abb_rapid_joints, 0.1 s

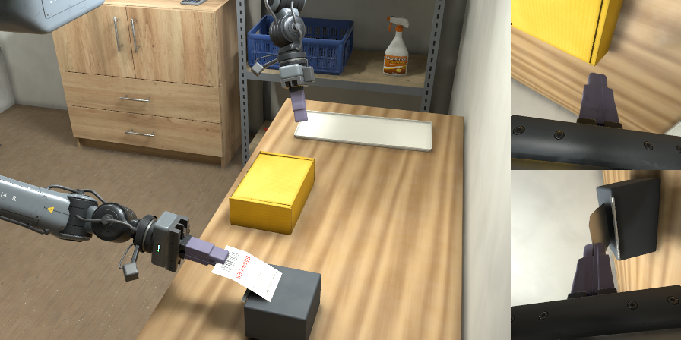R joints -1 47 -54 95 48 -10 -47, 502 -316 116, 98 -1 -17, -17 0 -98, 0. L joints 74 51 -99 98 -42 -7 134, 533 184 162, 27 -39 -88, 1 91 -41, 0. Torso joints 559. Base. Camera 809 -1057 784, -26 81 -52, 96 29 -2
T_ROB_R: MoveAbsJ [-1.0,46.5,-53.6,95.1,48.1,-10.1,-46.9], vmax, fine, tool0;
T_ROB_R: g_MoveTo 0.2;
T_ROB_L: MoveAbsJ [74.4,50.5,-99.1,97.9,-41.9,-6.5,133.8], vmax, fine, tool0;
T_ROB_L: g_MoveTo 0.0;
Set_torso [558.9];
Set_base [0.0,0.0,0.0];

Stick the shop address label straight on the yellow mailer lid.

T_ROB_R: MoveAbsJ [-2.6,49.0,-53.5,102.1,47.4,-14.8,-48.7], vmax, fine, tool0;
T_ROB_R: g_MoveTo 0.0;
T_ROB_L: MoveAbsJ [74.4,50.6,-99.1,97.8,-41.9,-6.5,133.8], vmax, fine, tool0;
Set_base [0.2,0.1,0.0];
